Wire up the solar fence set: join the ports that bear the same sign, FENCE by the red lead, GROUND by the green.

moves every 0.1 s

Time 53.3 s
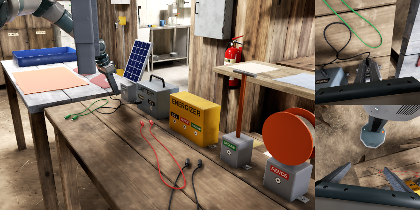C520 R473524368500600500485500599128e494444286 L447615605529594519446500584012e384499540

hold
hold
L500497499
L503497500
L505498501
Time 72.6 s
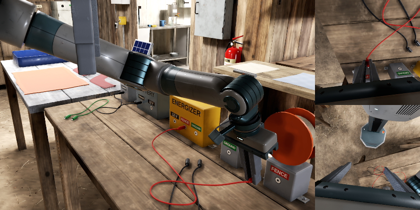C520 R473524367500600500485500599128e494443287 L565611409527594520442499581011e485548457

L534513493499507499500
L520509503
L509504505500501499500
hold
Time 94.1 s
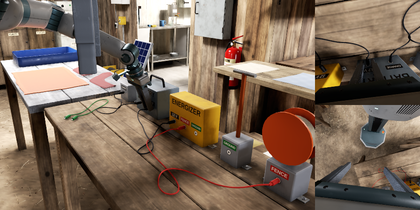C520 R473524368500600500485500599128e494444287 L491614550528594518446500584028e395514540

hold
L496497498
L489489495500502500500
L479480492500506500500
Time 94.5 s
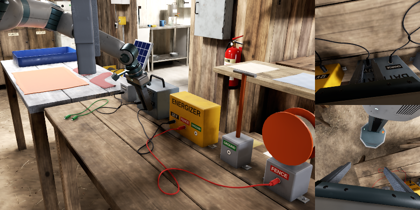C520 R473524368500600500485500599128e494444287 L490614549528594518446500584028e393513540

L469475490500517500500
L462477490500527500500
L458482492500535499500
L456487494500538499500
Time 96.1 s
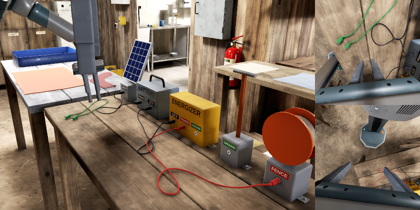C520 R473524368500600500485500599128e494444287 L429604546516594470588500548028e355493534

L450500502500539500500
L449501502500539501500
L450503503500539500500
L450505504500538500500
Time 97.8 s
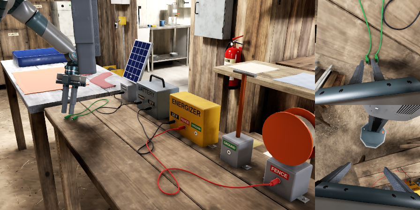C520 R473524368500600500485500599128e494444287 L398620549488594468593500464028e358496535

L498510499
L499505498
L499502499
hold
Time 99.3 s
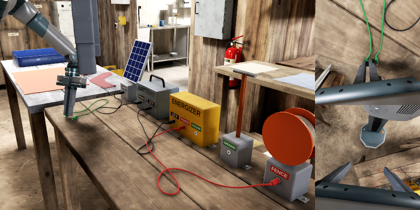C520 R473524368500600500485500599128e494444287 L399622549488594468594500466011e358496535

L535460475500474500500
L550469465500468500500e490495496
L559480460500465500500
L565490458499463499500
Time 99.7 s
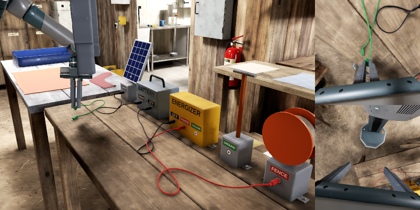C520 R473524368500600500485500599128e494444287 L411610541498594467600500496011e354493534

L567495457499462499500
L566498457499462499500
L566499457500463499500
L562498459500464499500
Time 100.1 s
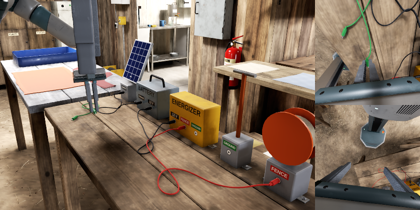C520 R473524368500600500485500599128e494444287 L437609525515594470590500544011e359494536

L559498461500466499500
L555498464499468500500
L554498465499469500500
L553499466499469500500
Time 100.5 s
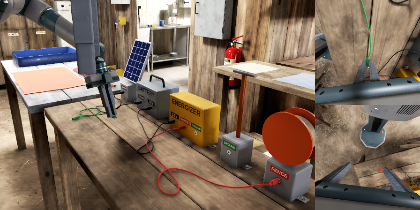C520 R473524368500600500485500599128e494444287 L458609512525594478566500575011e370499538

L553499466500469499500
L553498466500468499500
L555498465500467499500
L558498464500465499500e566531499
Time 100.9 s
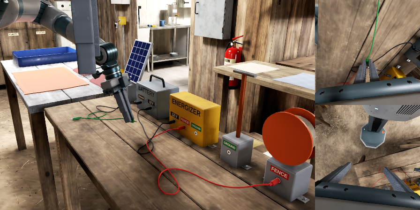C520 R473524368500600500485500599128e494444287 L476609501532594488534500594011e385508540

L560499462500464500500
L562498461500463500500
L563499461500462500500
L564501463500462499500
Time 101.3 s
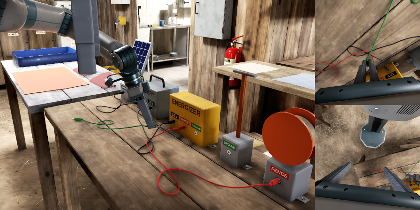C520 R473524368500600500485500599128e494443287 L498609488533594502492500600011e412520537

L563503469501463499500
L560507478501466499500
L551510489500473499500e557521468
L540512499500482499500
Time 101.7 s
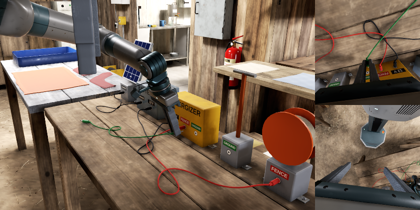C520 R473524368500600500485500599128e494443287 L519611480530594516453500588011e438531526

L525509504500491499500
L512505503
hold
L500499500500500500500
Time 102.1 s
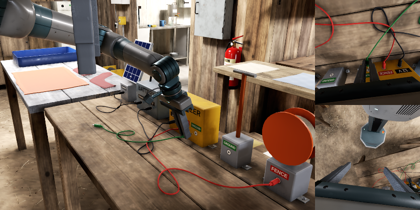C520 R473524368500600500485500599128e494443287 L526614481529594518446500584011e443532522

hold
hold
L499499499
hold
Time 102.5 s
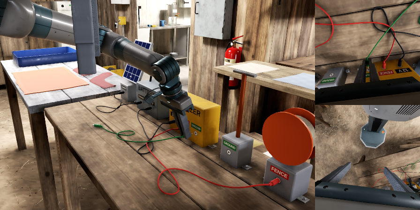C520 R473524368500600500485500599128e494443287 L526614481529594518446500584011e443532522

L500499499
L503499500
L506499501
L507499502
L506499502
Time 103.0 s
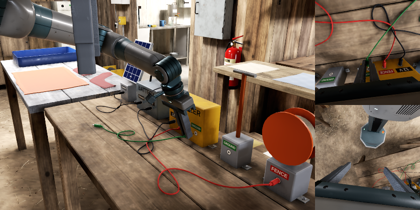C520 R473524368500600500485500599128e494443287 L528614482528594518446500584011e444533522

L505498502
L505498503
L507498504
L508499505
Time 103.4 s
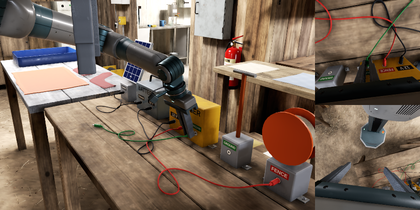C520 R473524368500600500485500599128e494443287 L530614483528594518446500584011e445532521

L510498506
L511498506
L511498507
L512498507
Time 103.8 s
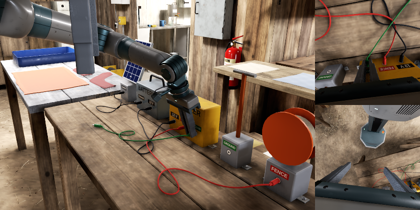C520 R472524368500600500485500599128e494443287 L531614484527595517446500584011e446532520

hold
L508498505
hold
hold
L504498502
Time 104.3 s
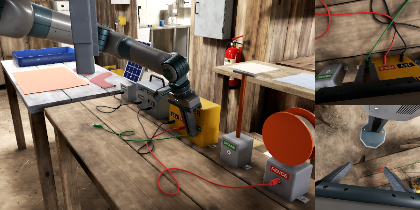C520 R472524368500600500485500599128e494444287 L532614484526595517446500584011e446532520

L500498500
hold
L500498499501500498517
hold
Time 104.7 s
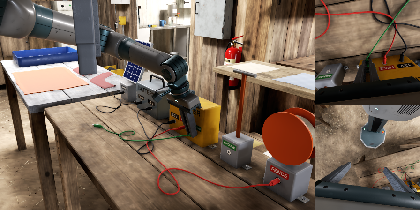C520 R473524368500600500485500599128e494444287 L532614484528594518446500584025e446533521

hold
hold
L496497499
L488488497500498499500
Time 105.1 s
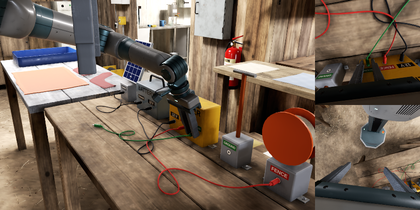C520 R473524368500600500485500599128e494443287 L532614484528594518446500584028e446533521

L477479496500494500500e492490508
L464474500500484500500e489489510
L453475507500473500500e486490511
L447481515500465500500
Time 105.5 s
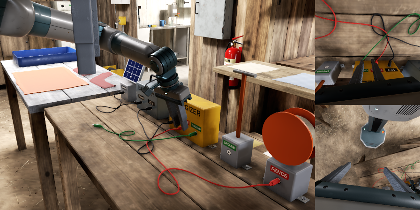C520 R473524368500600500485500599128e494443287 L520606485525594524429501571028e441529524

L444487521500462500500
L443494525500462501500
L443497527500461501500
L444499527500461501500
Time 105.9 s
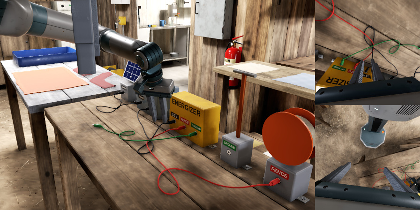C520 R473524368500600500485500599128e494443287 L500604494512594532405501532028e432529529

L444499527500461501500
L444499527501462501500
L444499527501462501500e469490513
L444500526501462500500
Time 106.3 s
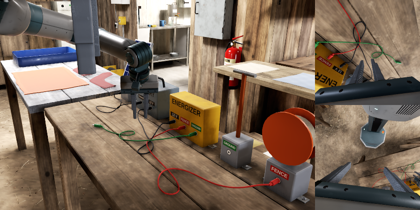C520 R473524368500600500485500599128e494443287 L481604504496594534401500487028e421527533

L444500526500462500500
L444500525500462500500
L446499524500463501500
L459499518500471501500
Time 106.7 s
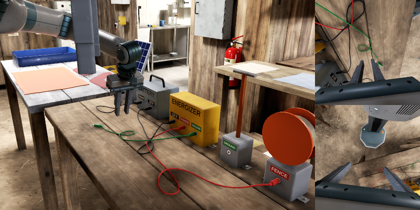C520 R473524368500600500485500599128e494444287 L463604513481594529417500445028e407522538

L473499511500481500500
L484499506500489500500
L488499504500492500500
L488499504500492500500
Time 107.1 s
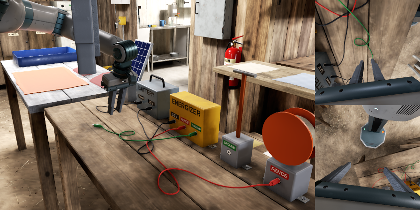C520 R473524368500600500485500599128e494444287 L457605515478594526425500434028e401519539

L488499504500492500500
L488499504500492500500
L488499504500492500500e492501500
L488499504500492500500e489508499
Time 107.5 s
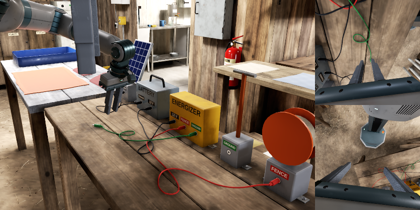C520 R473524368500600500485500599128e494444287 L453605517475594523432500427028e398517539

L489500503500493500500e488514498
L492500502500494500500e489519497
L492500502500495500500e489522496
L491500503501495500500e487522496
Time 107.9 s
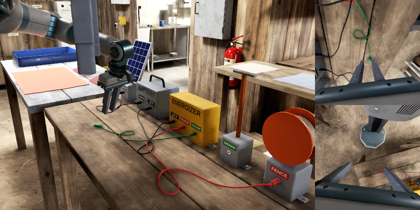C520 R473524368500600500485500599128e494444287 L450605518473594521438500422028e393522539

L491500503501495500500e487524495
L493500502501495500500e488526494
L492500502500495500500e488526493
L491500503500494500500e488524493
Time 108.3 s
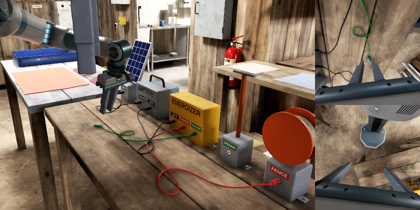C520 R473524368500600500485500599128e494444287 L447605519472594519443500418028e388530537

L491500503500494500500e489522493
L492500503501495500500e491519494
L492500503501495500500e491517494
L492500502501495500500e492517494
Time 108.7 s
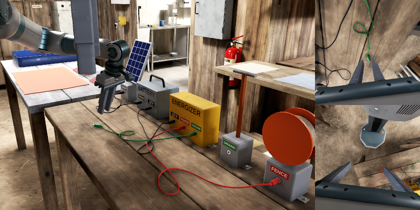C520 R473524368500600500485500599128e494444287 L445606521471594517448500414028e384536535

L492500502500495500500e493517493
L492500502500495500500e492517493
L491501503500495500500e491516493
L487507504500492500500e487524489
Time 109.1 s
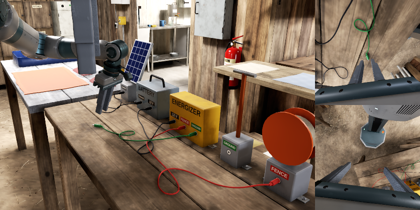C520 R473524368500600500485500599128e494444287 L442606522470594515455500411028e381541533

L482512506500489500500e482530485
L484512505501490500500e486527486
hold
hold
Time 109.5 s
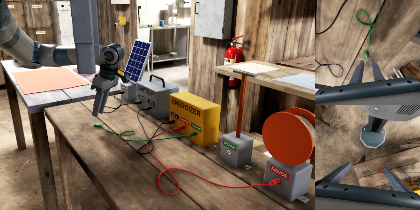C520 R473524368500600500485500599128e494444287 L438610524469594512464500407028e375549529

L499499500
hold
L499500500
L498509500
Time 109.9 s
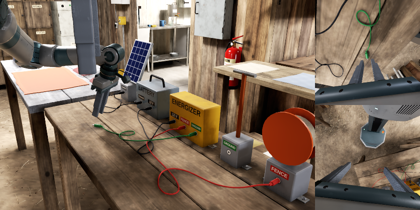C520 R473524368500600500485500599128e494444287 L438610524469594513464500407028e375549529

L498520500e501502499
L498527500e502498501
L499527501e503499501
L499523501500500500500e503503499
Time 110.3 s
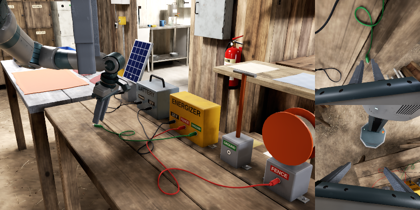C520 R473524368500600500485500599128e494444287 L438619524468594513464500407028e375549529

L499518500
L499511499
L499506499
hold
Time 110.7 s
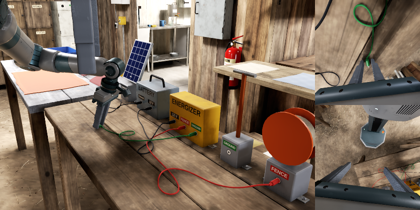C520 R473524368500600500485500599128e494444287 L438624525468594512464500407028e375551528

L500500499
hold
L500499499500500500472
L499499499
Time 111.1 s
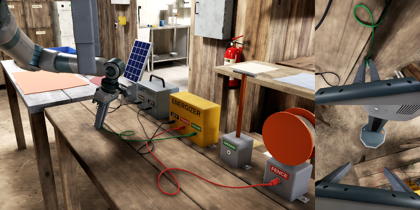C520 R473524368500600500485500599128e494444287 L438624525468594512464500407012e375551528

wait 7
L498499499
hold
hold
hold
L501485497500504500500
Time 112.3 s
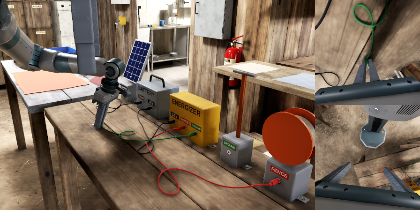C520 R473524368500600500485500599128e494444287 L438624525468594512464500407012e375551528

L506472494500508500500
L518461486500516500500
L529461476500523500500e533487509
L538469468500528500500e544499504
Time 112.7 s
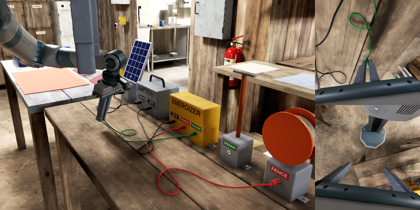C520 R473524368500600500485500599128e494444287 L443614521471594517449500414012e380548530

L543480464500529500500e549509497
L547490461499529500500e554515493
L550495459500529500500e558510492
L553497457500531500500e561506491
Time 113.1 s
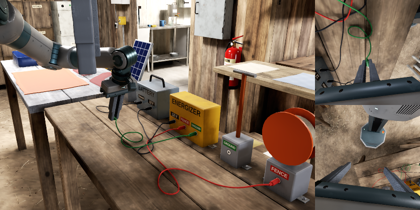C520 R473524368500600500485500599128e494444287 L456609510477594526425500433012e398551529

L556498453499533499500e564505486
L559498451499535499500e564506482
L561499449499535499500e566499481
L562499448500536499500e568488482
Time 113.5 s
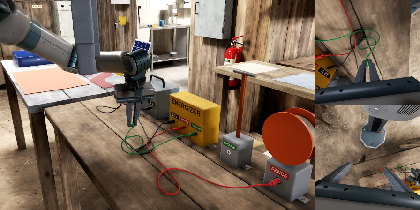C520 R473524368500600500485500599128e494443287 L479609492490594533404500473012e421552524

L562499448500536499500e569476483
L561498448500536500500e565477479
L561498448499536500500e558484474
L561498447499536500500e551494469
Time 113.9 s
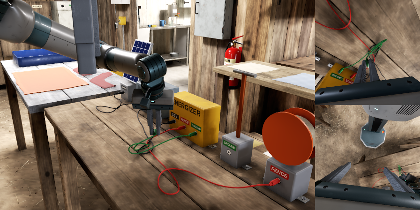C520 R473524368500600500485500599128e494443287 L501609474505594534401499515012e444545516

L561499447499536499500e546498467
L561499446500536499500e543498466
L562500448500536499500e541496465
L562502451500535499500e537495466
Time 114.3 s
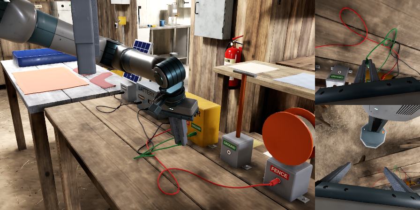C520 R473524368500600500485500599128e494443287 L520609458517594530414499551012e459544505

L561506461499533499500e529498470
L557509473499529499500e521502475
L547511488499521499500
L535512499499513499500
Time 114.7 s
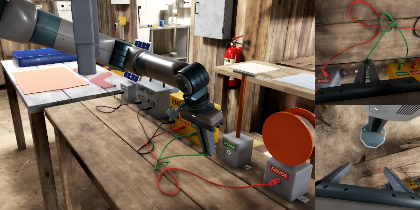C520 R473524368500600500485500599128e494443287 L541611446526594521439499579012e468544495

L519508503
hold
hold
hold
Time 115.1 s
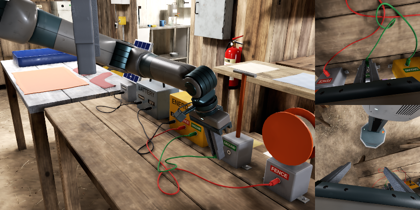C520 R473524368500600500485500599128e494443287 L548614446529594518446500584012e469544494

L499499500
L500500500
L503500501
L506500502
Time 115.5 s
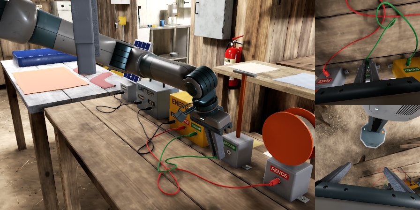C520 R473524368500600500485500599128e494443287 L548614446529594518446500584012e469544494

L507499503
L506499503
L505499503
L504499503
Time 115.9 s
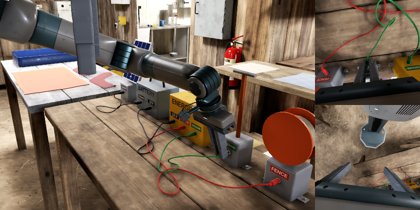C520 R473524368500600500485500599128e494443287 L551614448529594518446500584012e470544493

L506499504
L507499505
L508499506
L509499507
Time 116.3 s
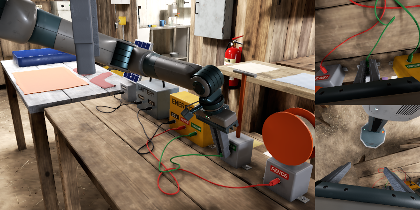C520 R473524368500600500485500599128e494443287 L553614449528594518446500584012e470544493

L510499507
L511499508501500499500
L510499507
hold
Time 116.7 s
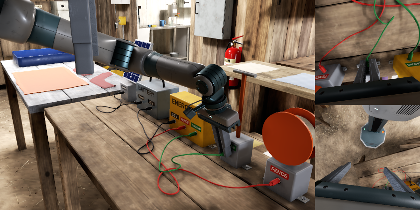C520 R472524368500600500485500599128e494443287 L554614450527595518446499584012e471543492

hold
hold
L504499503
L500499501
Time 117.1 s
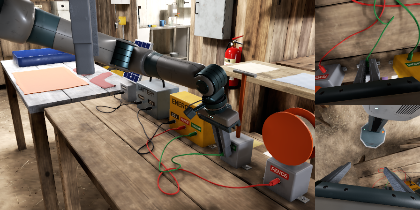C520 R472524368500600500485500599128e494444287 L554614450527595518446499584012e471543492

L499499500
L499499500500500498516
hold
hold
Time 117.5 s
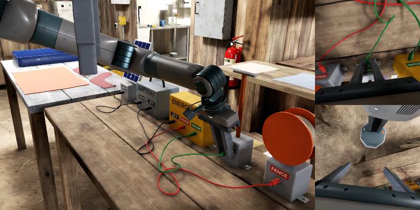C520 R473524368500600500485500599128e494443287 L555615450528594518446500584028e471544493

hold
L497497499
L493490496
L487480492e502491504
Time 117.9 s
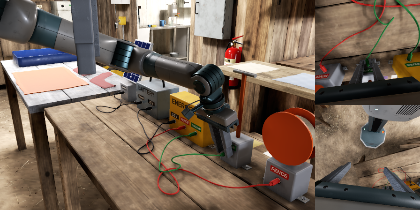C520 R473524368500600500485500599128e494443287 L553613449529594518446500584028e470544493

L480469487
L474462483501500500512
L469457480
L467455479500500500514
